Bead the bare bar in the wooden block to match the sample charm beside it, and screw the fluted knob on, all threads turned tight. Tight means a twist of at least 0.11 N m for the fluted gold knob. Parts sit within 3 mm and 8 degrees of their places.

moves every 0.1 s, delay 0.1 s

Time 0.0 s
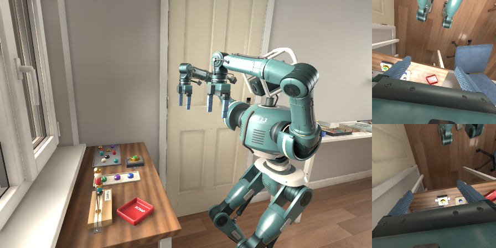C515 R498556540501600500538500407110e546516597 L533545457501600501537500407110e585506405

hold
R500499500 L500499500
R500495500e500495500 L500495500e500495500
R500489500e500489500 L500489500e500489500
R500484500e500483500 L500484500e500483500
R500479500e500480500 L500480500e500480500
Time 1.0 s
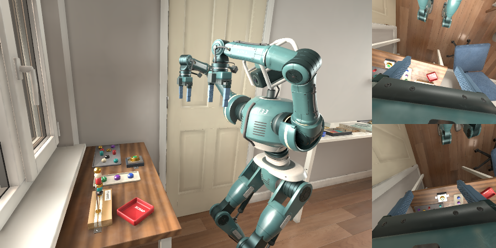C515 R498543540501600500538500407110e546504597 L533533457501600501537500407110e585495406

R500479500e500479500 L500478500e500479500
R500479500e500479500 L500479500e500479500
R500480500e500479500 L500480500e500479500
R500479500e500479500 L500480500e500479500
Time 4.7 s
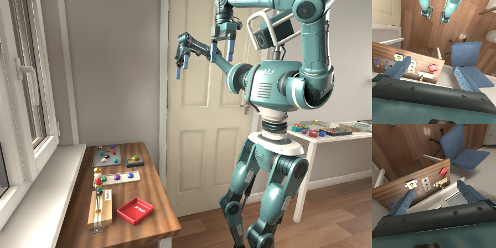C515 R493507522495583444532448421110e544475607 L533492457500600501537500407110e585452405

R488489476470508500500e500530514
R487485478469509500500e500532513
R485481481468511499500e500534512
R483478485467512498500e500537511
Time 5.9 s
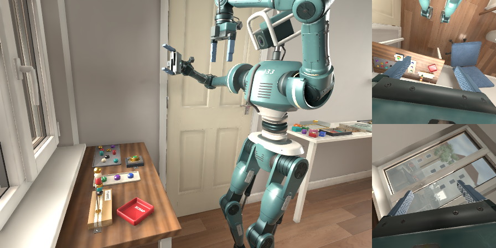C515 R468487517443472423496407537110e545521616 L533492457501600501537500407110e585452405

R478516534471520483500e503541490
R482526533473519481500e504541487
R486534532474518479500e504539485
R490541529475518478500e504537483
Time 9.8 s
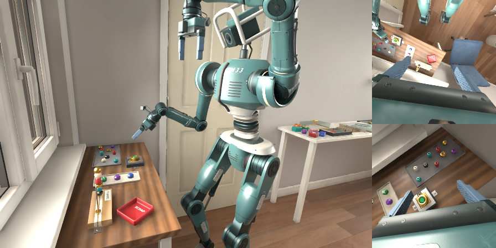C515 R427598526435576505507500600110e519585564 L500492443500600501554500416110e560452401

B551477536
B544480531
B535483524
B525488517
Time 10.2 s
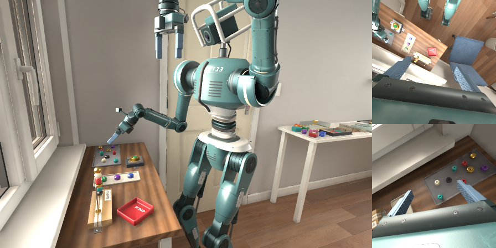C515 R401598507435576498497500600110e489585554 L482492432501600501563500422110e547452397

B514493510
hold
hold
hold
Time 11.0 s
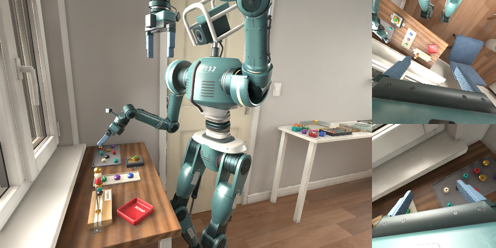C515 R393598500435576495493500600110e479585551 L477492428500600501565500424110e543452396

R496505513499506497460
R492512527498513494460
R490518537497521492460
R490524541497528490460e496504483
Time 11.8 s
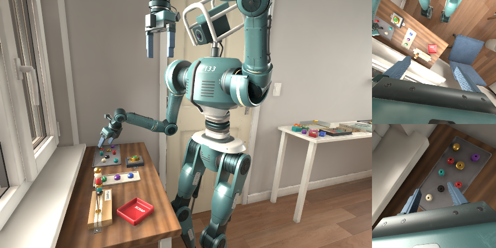C515 R387613521453586521544501590062e477586542 L477492428500600501565500424110e542452396

R500519504500507499500
R500507500
hold
R500501500
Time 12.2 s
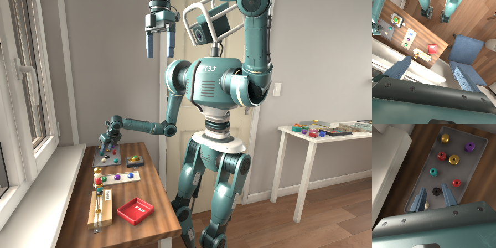C515 R387621524459587528556500583039e476587539 L477492428500600501565500424110e542452396

hold
hold
hold
R501505500500493500500
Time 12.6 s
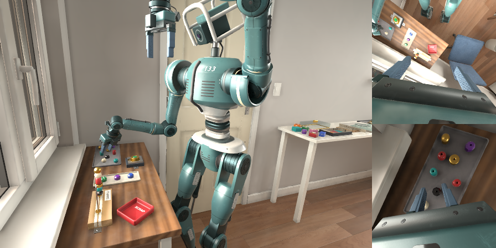C515 R387621524458587528555500583039e476587539 L477492428500600501565500424110e542452396

R502511500500487500500
R503514500500484500500
R502514500500485500500e509498514
R500514500500490500500
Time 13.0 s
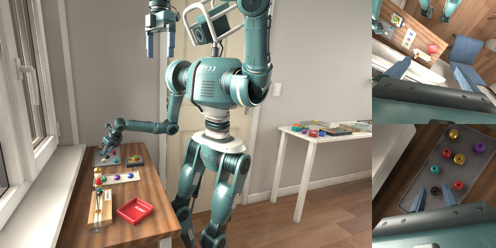C515 R387626524454587520539500592039e479586545 L477492428500600501565500424110e542452396

R500514500
R500510499
R500505499
hold
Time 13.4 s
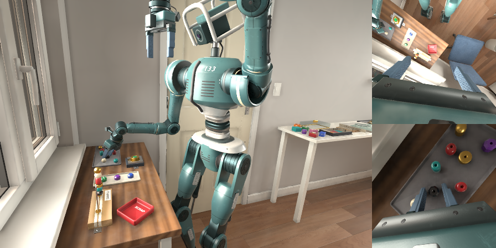C515 R387631524453587517534500594039e481586547 L477492428500600501565500424110e542452396

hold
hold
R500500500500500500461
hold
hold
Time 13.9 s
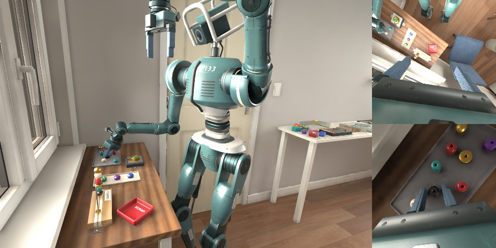C515 R387631524453587517534500594033e481586546 L477492428500600501565500424110e542452396

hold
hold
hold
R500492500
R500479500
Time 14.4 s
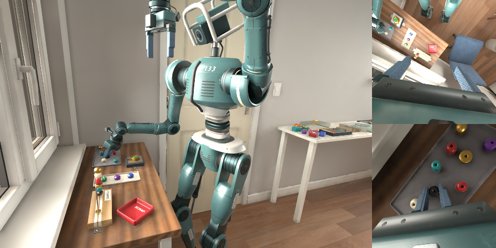C515 R387631524453587517534500594024e481586546 L477492428500600501565500424110e542452396

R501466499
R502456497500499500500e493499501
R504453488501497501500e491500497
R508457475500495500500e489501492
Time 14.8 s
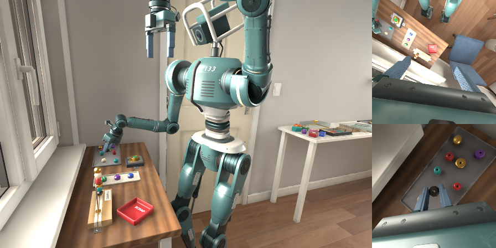C515 R388618524453587516533500594025e479585548 L477492428500600501565500424110e542452396

R513467463500494500500e490502487
R516479454500493500500e493503481
R518488450500493500500e496503478
R518491448500493500500e497503476
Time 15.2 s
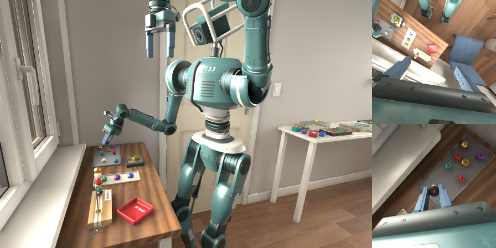C515 R393604509451586513525500597024e475586542 L477492428500600501565500424110e542452396

R518492447500492500500e496502474
R518492448500492500500e496502473
R519492449500492500500e496501473
R519492448500492500500e496500471
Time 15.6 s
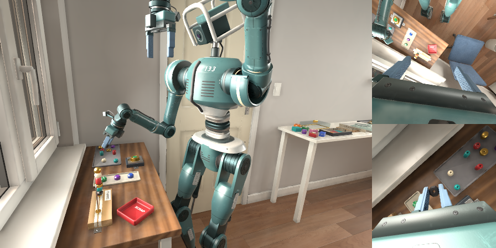C515 R402600488450586508514500599024e474587532 L477492428500600501565500424110e542452396

R519492448499492500500e497498470
R519492448499492499500e497497469
R519492447500491500500e498495468
R519492448500492500500e498494467
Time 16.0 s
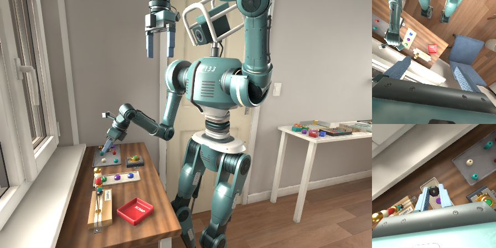C515 R410597466450587501503500600024e473587519 L477492428500600501565500424110e542452396

R519492449500492500500e499493467
R519492449500492500500e500491467
R519491448499492500500e501489466
R519491448499493500500e499487467
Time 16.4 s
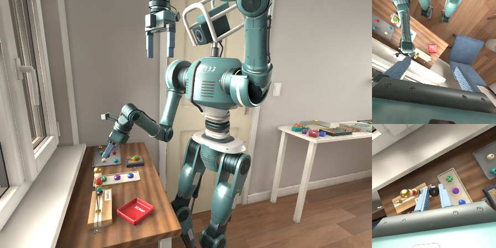C515 R419593444450586496491499600024e473584504 L477492428500600501565500424110e542452396

R519493448500493500500e494485469
R518494448500494500500e492483470
R516498449499495499500
R513503450499497499500
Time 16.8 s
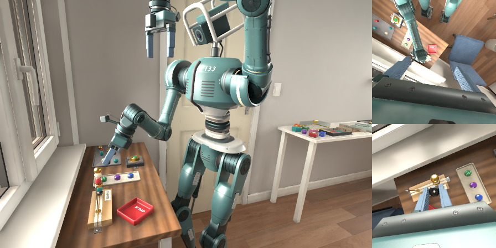C515 R427591425450586492482499598024e471577490 L477492428500600501565500424110e542452396

R510507457e496481474
R506508467e490483483
R503508479e490488490
R501505490e492493496
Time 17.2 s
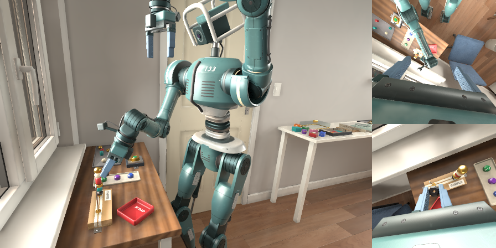C515 R432592404451587490479499598024e470569479 L477492428500600501565500424110e542452396

R500502497e494498500
R499500499
hold
hold
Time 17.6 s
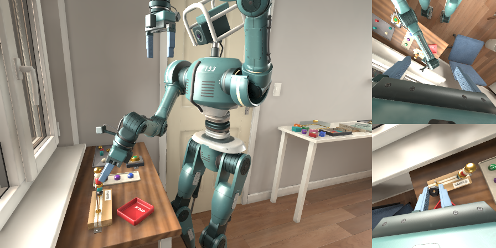C515 R433594401451587490479500598024e467567478 L477492428500600501565500424110e542452396

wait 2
R494501500
R488501500
R484502501
R485504500
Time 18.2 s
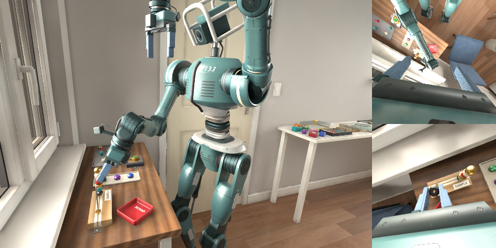C515 R430594401451587490479500598024e466567478 L477492428500600501565500424110e542452396

R490506500
R496507500
R499505500
hold
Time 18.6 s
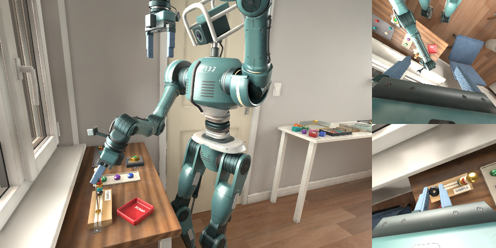C515 R426596401451587490479500598024e464566478 L477492428500600501565500424110e542452396

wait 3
R500501501
R500503500
R500505500
R500506500
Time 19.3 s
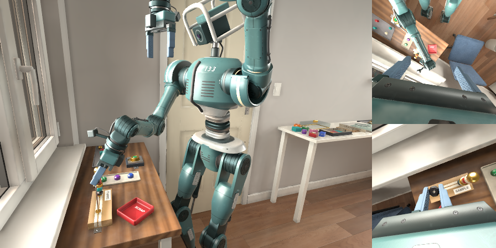C515 R426597401451587490479500598024e464566478 L477492428500600501565500424110e542452396

R500506500
hold
hold
hold
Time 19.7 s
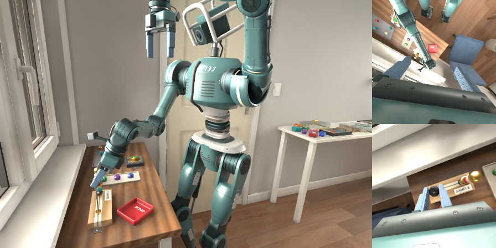C515 R426599401451587490479500598024e465567479 L477492428500600501565500424110e542452396

R500509500
R500520500
R500531500
R500535500
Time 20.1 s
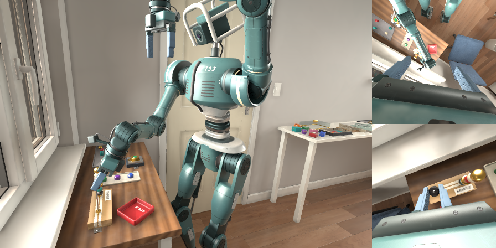C515 R426603401451587490479500598024e465567479 L477492428500600501565500424110e542452396

R500538500
R500534499
R501527499
R500519500
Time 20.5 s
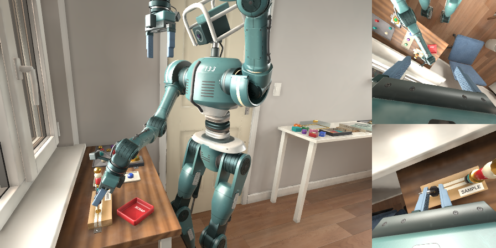C515 R426619401451587490479500598024e467568480 L477492428500600501565500424110e542452396

R500511500
R500505500500500500511
hold
hold
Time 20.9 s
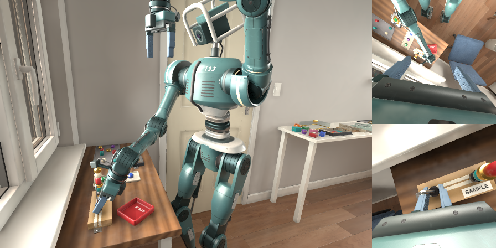C515 R426624401451587490479500598028e467568480 L477492428500600501565500424110e542452396

hold
hold
hold
R507488501
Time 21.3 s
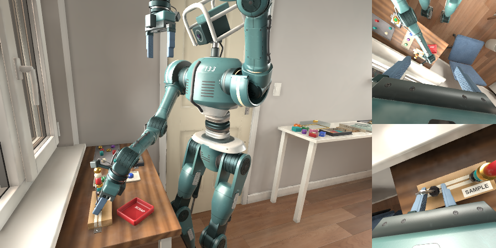C515 R426624401451587490479500598035e467568479 L477492428500600501565500424110e542452396

R515475503500500500503
R522466507
R523463514
R514471528500502500500e507516521
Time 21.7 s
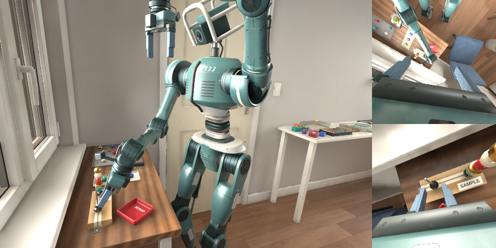C515 R431615403451587490479500598038e469571482 L477492428500600501565500424110e542452396

R502484543500504500500
R491496553501505500500
R486502555501505500500
R484505556501506500500
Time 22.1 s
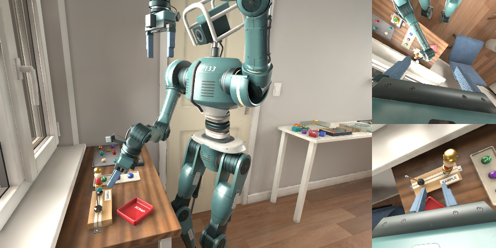C515 R433607418451587491483500599038e469579494 L477492428500600501565500424110e542452395

R484506556500506500500
R485505555500506500500e500511543
R484505554500506500500e502508542
R484505554501506500500e502505542
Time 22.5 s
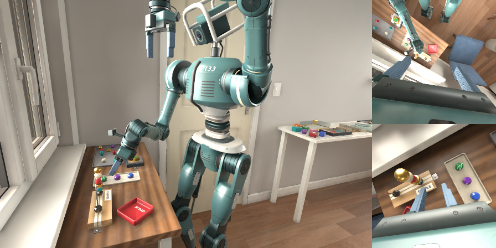C515 R426608442450587495491501600038e468585514 L477492428500600501565500424110e542452395

R484505555501507500500
R485505554500507500500
R485505554500506500500
R485505555501506500500
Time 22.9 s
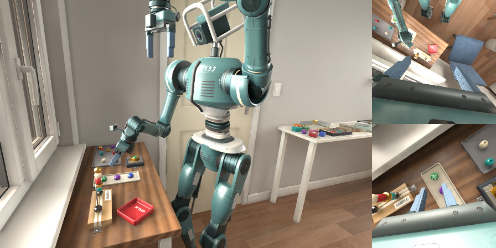C515 R419610465450587500500500600038e468586532 L477492428500600501565500424110e542452396

R484505554501506500500e507493542
R484505555500505500500e509491542
R485506553500505500500e510488542
R486510551e510486540
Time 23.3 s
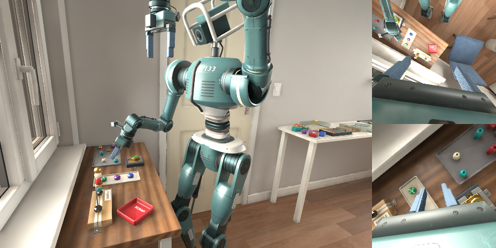C515 R412612488450587504508500600038e470583551 L477492428500600501565500424110e542452395

R487515548500502500500
R490518539
R492517527501501501500
R496512514
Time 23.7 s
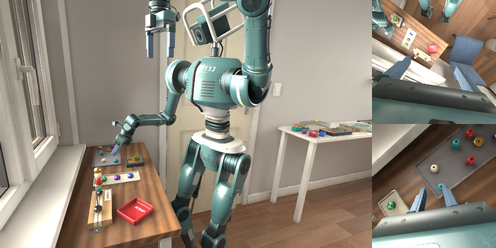C515 R406618507451587505512501599038e474576567 L477492428500600501565500424110e542452395

R498505506
hold
hold
hold
